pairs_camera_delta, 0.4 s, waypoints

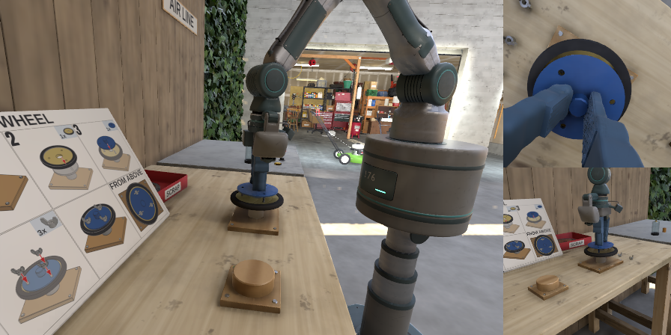R 18 44 676, -6 97 24, 14 25 -96, 18. Base. Camera 1122, 5 -97 -24

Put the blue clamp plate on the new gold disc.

position x=+0 y=-1 z=+1 grip=-6 | base forward=+0 left=+0 turn_left=+0.0
